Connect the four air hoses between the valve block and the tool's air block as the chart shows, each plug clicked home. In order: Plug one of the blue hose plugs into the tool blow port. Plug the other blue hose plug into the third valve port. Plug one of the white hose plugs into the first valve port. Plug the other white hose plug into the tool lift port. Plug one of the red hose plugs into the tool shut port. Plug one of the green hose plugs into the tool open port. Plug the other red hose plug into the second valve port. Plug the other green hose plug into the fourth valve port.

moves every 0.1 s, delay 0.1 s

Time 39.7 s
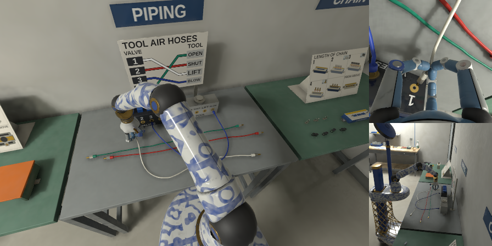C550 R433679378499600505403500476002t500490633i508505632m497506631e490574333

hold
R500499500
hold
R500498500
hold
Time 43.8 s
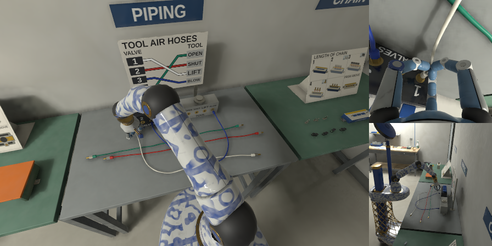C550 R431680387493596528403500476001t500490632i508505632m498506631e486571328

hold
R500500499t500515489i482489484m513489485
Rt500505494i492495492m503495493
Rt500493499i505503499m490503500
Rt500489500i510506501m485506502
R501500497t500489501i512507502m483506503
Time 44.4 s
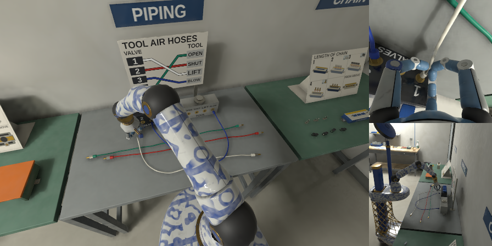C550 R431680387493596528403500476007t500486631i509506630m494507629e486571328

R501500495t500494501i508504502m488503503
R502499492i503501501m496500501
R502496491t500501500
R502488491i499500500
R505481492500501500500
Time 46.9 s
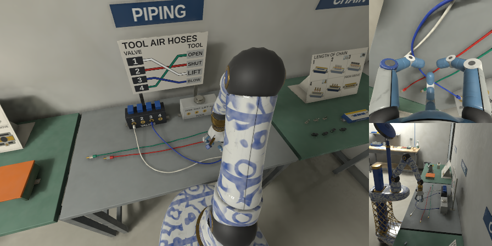C550 R543670359508600504461500592027t500479633i518511633m481511633e530540311

R557509490499518502500
R552513490499515501500
R544516492500512501500
R533518493500508501500
R523514496500505500500
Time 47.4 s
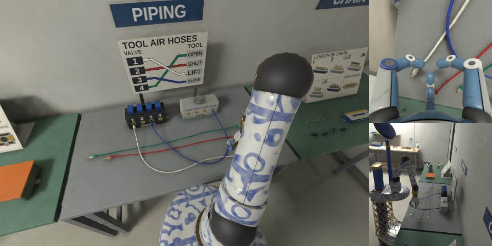C550 R569677354505600501489500599027t500479633i518511633m481511633e545544315

R515510498
R507505499500501499500
R502501499
R500499500
hold
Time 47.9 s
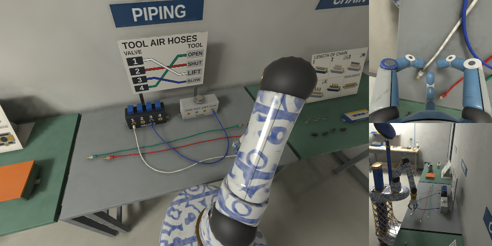C550 R575680353505600500492500600027t500479633i518511633m481511633e550548318

R501500500
R504502501
R507504502
R511508504
R513511504
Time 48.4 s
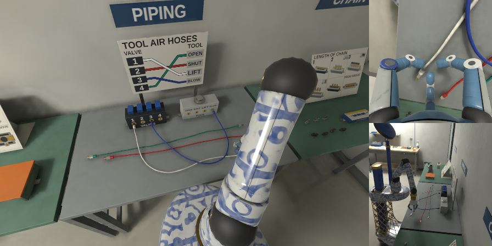C550 R577682354505600500492500600027t500479633i518511633m481511633e551548318

R511512503
R506512501501500500500
R502509501
R501506500
R501503500
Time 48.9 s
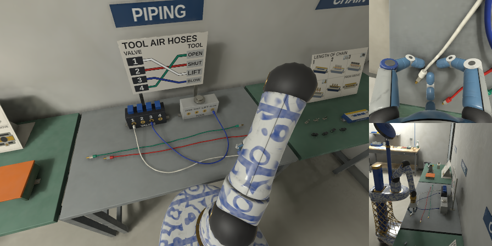C550 R581687355505600501492500600027t500479633i518511633m481511633e556553322

R500501500
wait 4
R500501500i501499500
hold
hold
Ri501500501
hold
hold
Rt500505500i496498501m505498500
hold
Rm505497500
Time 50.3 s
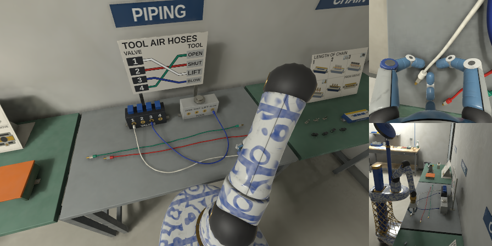C550 R581688355505600501492499600025t500480633i517510632m482510633e556554322

Rt500504500i496498500m505497499
Rt500504500i496498500m505497500
Rt500504500i496498500m504497500
Rt500504500i496497500m504497500
Rt500505500i496497500m505497500
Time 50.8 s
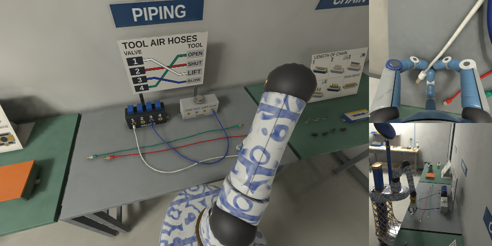C550 R581688355505600501492499600011t500486633i512507633m489506633e556554322

Rt500500499i500499499m505497499
Rt500500499i500499499m506496499
Rt500505497i494496496m506496495
Rt500512493i486492490m513492488
Rt500517488i480488482m519489480
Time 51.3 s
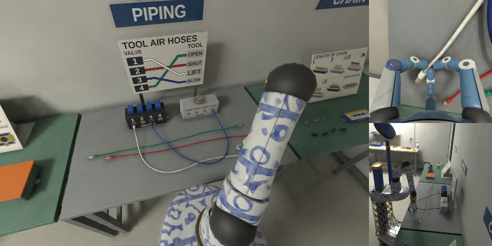C550 R581688355505600501492499600008t500487633i512507633m493505634e556554322

Rt500517487i480488481m520488479
Rt500515489i483489485m517488482
Rt500512492i487491489m512490487
Rt500508495i491494493m508492492
Rt500507496i492495495m506493494
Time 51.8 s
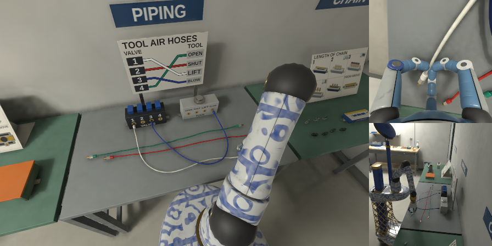C550 R581688355505600501492499600002t500490631i508505630m496506631e556554322

hold
hold
hold
R499493501
R497484502500499500500
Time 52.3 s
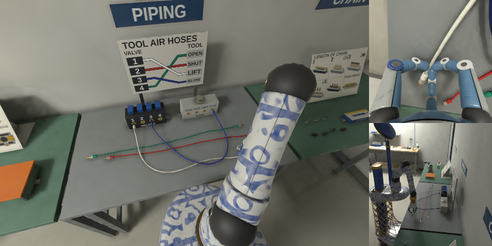C550 R581688355505600501492499600002t500489632i508506631m497506631e556554322

R494473505500494500500
R489467509500487500500
R481471518500479499500t500509495i491494493m507492492
R474479524499474499500t500510493i489493491m509490490
R471488527499472500500t500512492i487491489m511489488
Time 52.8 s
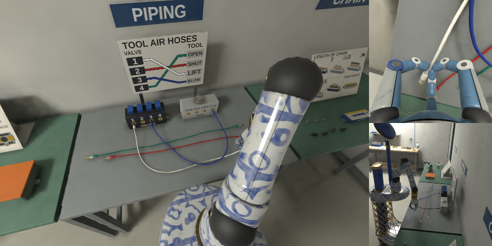C550 R576675360505600503474499597002t500489632i508506631m497506631e551547316

R471493527500471500500t500510493i489493491m509490490
R473498525500471500500t500512492i487492489m511490488
R473499524500471500500t500510494i489493492m509491491
R474500524501471500500t500512492i487492489m511489488
R475500523501471500500t500513491i485490487m513488486
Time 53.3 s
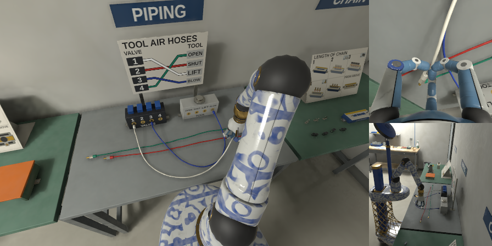C550 R561672373504600504429500570002t500490632i508506631m497506631e547547318

R475500523501471500500t500515490i483489485m515487484
R474500524501472500500t500516488i482488483m516486482
R473500526501472500500
R472501526501472500500
R473503528501474500500
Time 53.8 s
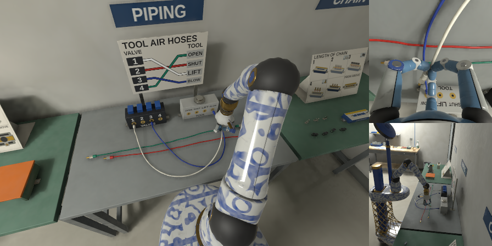C550 R547672386501600507403500524002t500490632i508505631m497506631e547552324

R475506528501477500500
R481511526501482500500
R487514523501487500500
R493513517501493500500t500515490i484489485m515488484
R496510511t500514490i484490486m514488485
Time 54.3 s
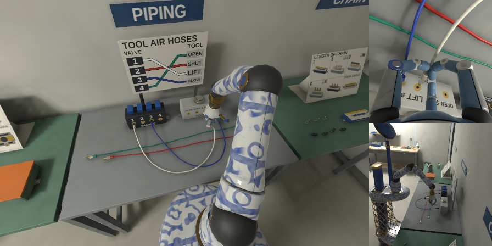C550 R536676400499600507401500486001t500490632i508505631m497506631e547562334

R498505505t500512491i486491488m512489487
R500502502t500509495i491493493m508492492
Rt500508495i492494494m507492493
hold
Rt500508495
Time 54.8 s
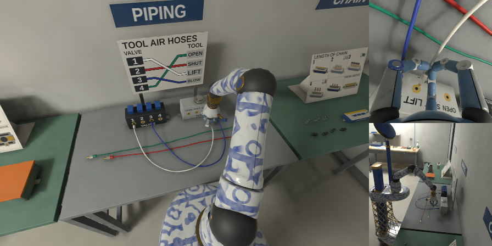C550 R535679403498600508401500484002t500489632i508506631m497506632e546565336

R500499500
R499499505
R498499510
R498500511
R498500508
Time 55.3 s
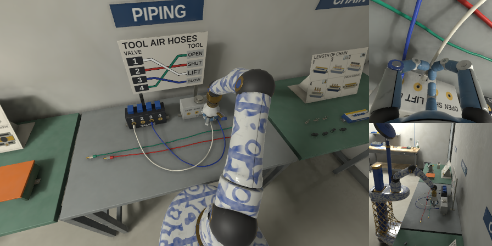C550 R534679406498600508401500484002t500489632i508506631m497506632e546566337

R499499506
R499499504
R499500503
R499500503
hold
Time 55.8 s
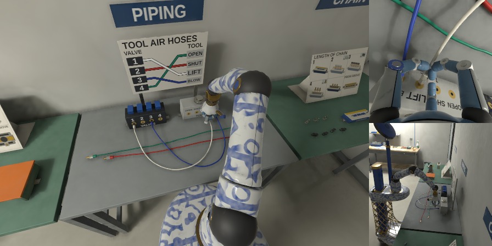C550 R533679409498600508401500484002t500489632i508506631m497506632e546568339

hold
hold
R499500501505501501500
R498501503510502502500
R498501505512502503500t500509495i491493493m508492492
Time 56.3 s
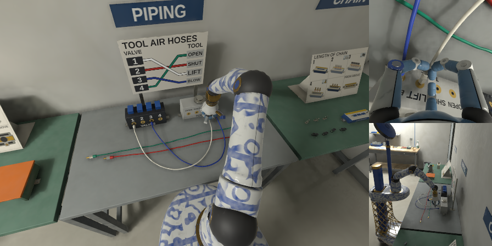C550 R533679409498599513401499485002t500489632i508506631m497506632e546568338

R497501507513501504500
R497501508513500504500t500511493i489492491m510490490
R497501509511500503500t500512492i487491489m512489488
R498500511507500501500t500514490i485490486m513488485
R497500512t500515489i483489485m515488484
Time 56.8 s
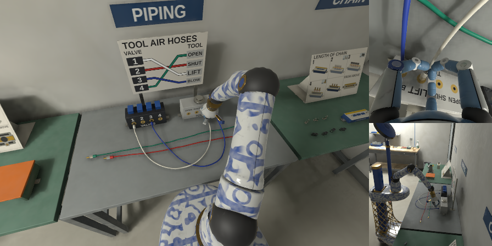C550 R532680413493594533401497487002t500489632i508506631m497506631e547564336

R497500513t500517488i481488483m516487482
R497500513
R497500510
hold
R498500510
hold
R498500509
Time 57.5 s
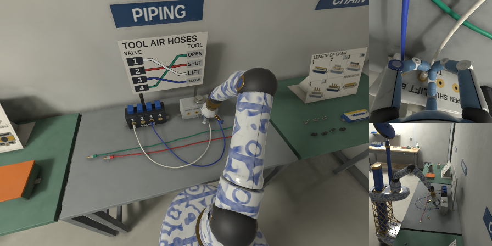C550 R532680415493594534401497487001t500490632i508505631m498506631e546564337

R499500503
R501500497
R501501494
R501501494
R501501495t500516488
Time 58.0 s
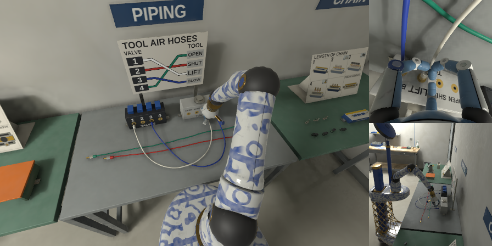C550 R532680412493594535401497487001t500490632i508505631m497506631e547563334

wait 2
Ri482488483
R500500498t500510492i488492489m510491489
Rt500498498i500499497m496499498
Rt500490500i510504501m486505501
R502501495t500489501i511506502m484506502
R503500493t500490501i512506503m484505503
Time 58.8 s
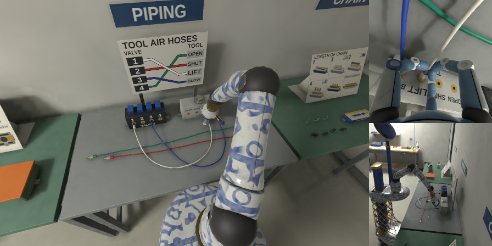C550 R532680412493594534401497486007t500486631i509506630m494507630e547563334

R502498492t500497500i505503501m492502501
R502496491m498500500
R502489491t500501500i499499500m501500500
R504481491500501500500
R515477488498508500500m501500500
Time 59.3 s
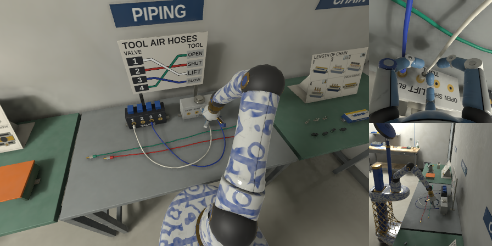C550 R533678408493594534401497487028t500478632i519511633m480511632e547559331

R527477484496516500500
R534485484495522500500
R536494486495526501500
R535499489494528501500
R532501490494528501500
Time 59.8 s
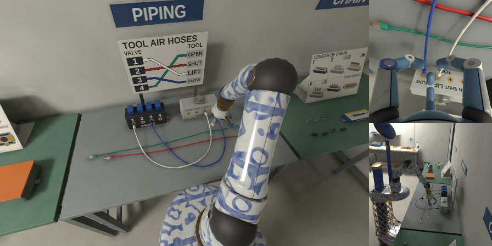C550 R547669400502596529402497517027t500478632i518510633m481511632e547552324

R531501490494528501500
R530502490495528502500
R530503490495528502500
R529504490495527503500
R530504491495527503500
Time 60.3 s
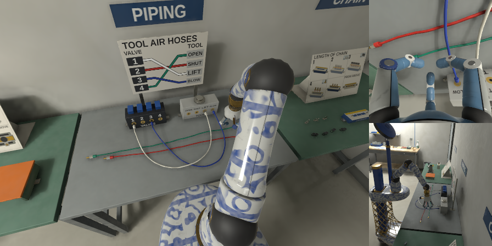C550 R564670394510598516423498564027t500478632i518510633m481511632e546553326

R531506491496528504500
R532509490497527504500
R531512490497525504500
R529515490498522504500
R526516491499518503500
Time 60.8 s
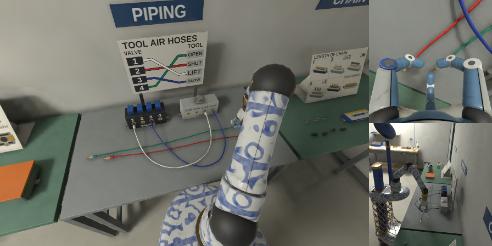C550 R580674389508600504463499593027t500478632i518510633m481511632e552559329

R521513493499512501500
R514509496500506501500
R507505498
hold
hold
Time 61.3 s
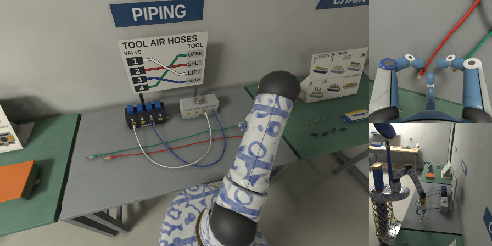C550 R589680386505600501482499598027t500478632i518510633m481511632e558564331

hold
R503502502
R507504503
R511508506
R513510507499500499500
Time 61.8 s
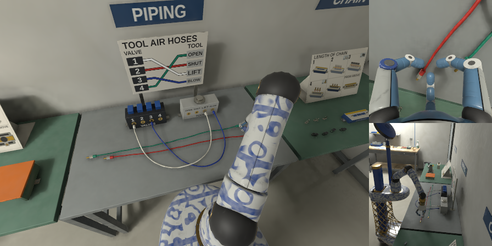C550 R591681387505600501482499598027t500478632i518510633m481511632e559565332

R511513505
R506512503
R503510501
R501507501
hold
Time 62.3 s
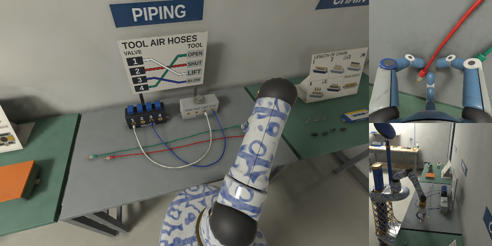C550 R595687389506600500482501598027t500478632i518510633m481511632e562571335

hold
hold
Rt500505500i496498500m504498500
hold
Rt500504500i496498500m504498500
Rt500504500i496498500m504497500
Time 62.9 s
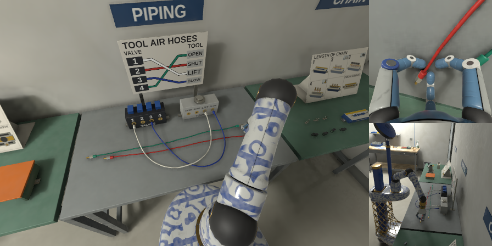C550 R595688389506600501482500598021t500482632i516509632m484510632e562572335

Ri496498500m504497500
Rt500504500i496498500m504498500
Rt500504500i496498500m504498500
Rt500504500i496497500m504498500
Rt500505500i495497500m504497500
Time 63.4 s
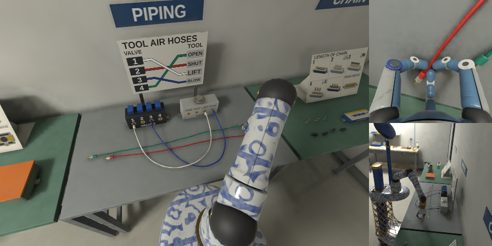C550 R595688389506600501482500598010t500487633i511507633m489507633e562572335

Rt500501499m505497499
Ri499499499m505496499
Rt500505497i494496496m505496496
Rt500513492i487492489m512492489
Rt500518487i480488481m518489481
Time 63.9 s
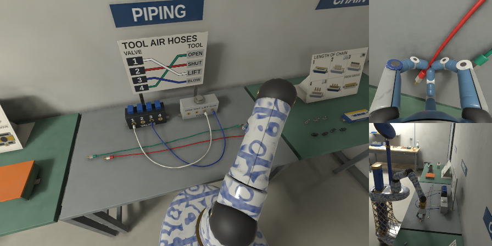C550 R595688389506600501482500598006t500487634i509505633m492505634e562572335

Rt500518486i479487479m520488479
Rm519488480
Rm518488481
Rm516488483
hold
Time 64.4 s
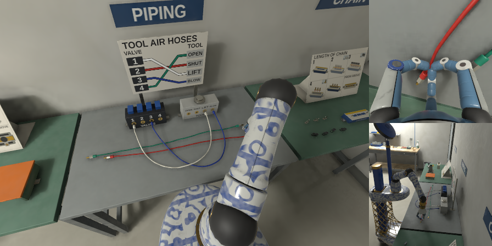C550 R595688389506600501482500598002t500489632i508505632m497506631e562572335

hold
hold
R498493500
R496484500500499500500
R491473500500494500500
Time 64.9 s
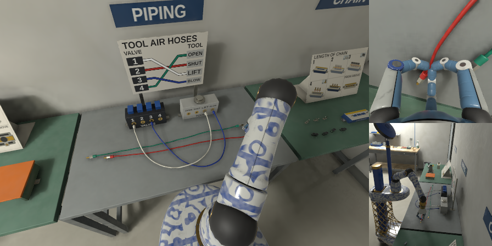C550 R595687389506600501482500598002t500489632i508505632m497506631e561571335

R485466501500488500500
R471469502500481500500
R458478502500475500500
R453488503499472500500
R454494503499471499500
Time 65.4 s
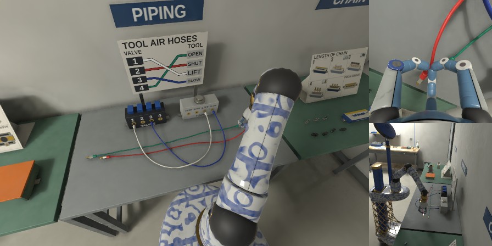C550 R583673390506600503456500590002t500489632i508505632m497506631e555560329

R457498503500471500500
R458499502500471500500
R460500502500471500500
R459500503499471500500i480488481
R459500503500472501500
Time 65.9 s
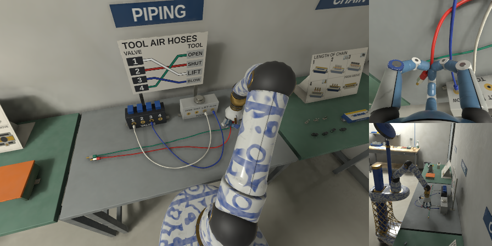C550 R560671391505600506416501554001t500489632i507505632m496506631e548555327

R459500502500472501500
R457501502500471500500
R454501504500472500500
R454503506500474500500t500517487
R458506509501477500500
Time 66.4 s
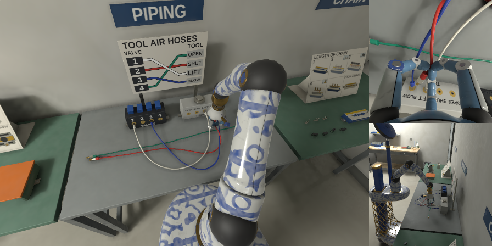C550 R537672393501600507400501505001t500489633i507505632m496506631e544555328

R468511513501483501500m516487482
R480515516500489501500
R490514514
R495511510
R499506505501500500500
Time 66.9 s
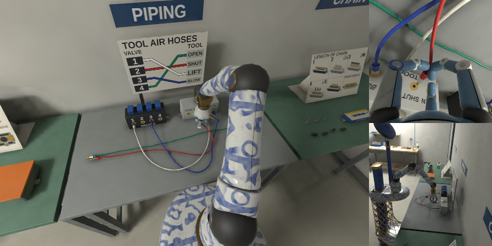C550 R522678399498600507403500477001t500489633i507505632m496506631e540562335

hold
hold
R500499500
hold
hold
R499499504
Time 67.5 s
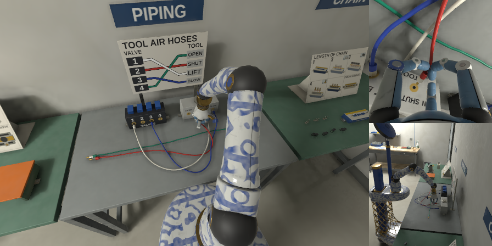C550 R522679401498600508403500477001t500489633i507505632m496506631e540563336

R499498508
R499498509
R499499508
R498499506
R499500505
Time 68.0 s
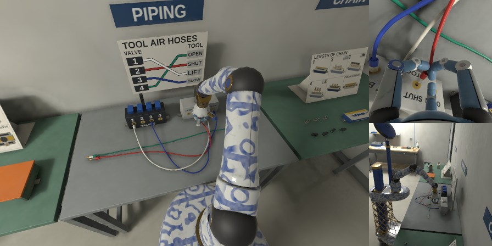C550 R522679404498600508403500477001t500489633i507505632m496506631e539565338

R499500503
R499500503
hold
hold
hold
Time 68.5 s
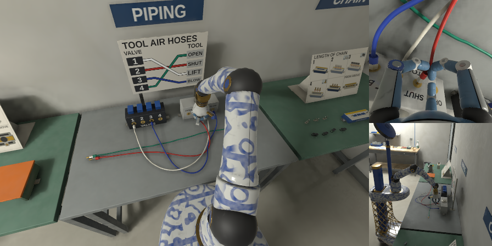C550 R521679406498600508403500477001t500489633i507505632m496506631e539566339

R500500501505499501500
R500501503510499502500
R500501504512499503500
R499500506512499503500
R497501508512499503500
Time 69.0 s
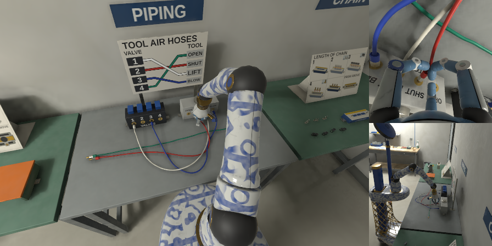C550 R521679407495598521403500476001t500489633i507505632m496506631e540563337

R496501510512500503500
R497500510
R497499512503500501500
R496500513
R496500513
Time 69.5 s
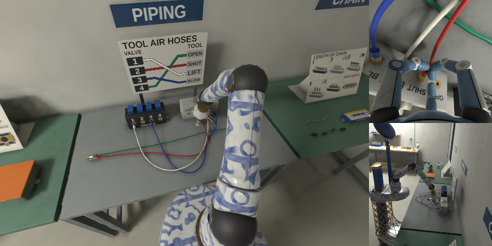C550 R520680411492594532403500476001t500490632i507505632m497506631e539562336

hold
hold
hold
R499500503
R501500498
R501500495
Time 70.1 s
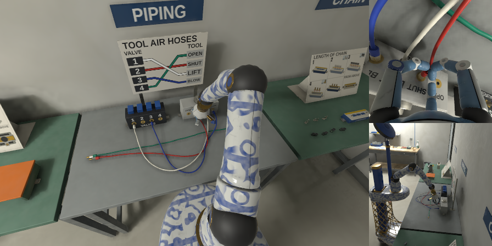C550 R520680411492594533403500476001t500490632i507505631m497506631e539562336

R501500494
hold
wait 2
Rt500515489i482489484m513489485
R500500499t500505495i493495493m503495494
Rt500493499i506503499m490503500
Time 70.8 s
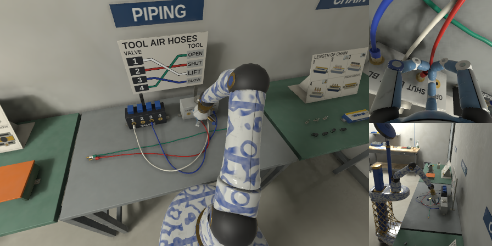C550 R521679409492594533403500476001t500490632i507505632m497506631e540561334

Rt500489500i511505501m485505502
R501501496t500489501i513506502m484505503
R501500494t500494501i508504502m488504502
R502498492i503502501m496501501
R503495491m501500500
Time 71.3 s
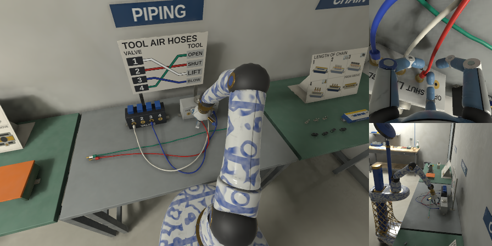C550 R521680408492594533403500476027t500478632i519510632m481511632e540560334

R503488490
R503480491500501500500t500501500
R512477491498508500500
R521479492496517500500
R526487494495524500500
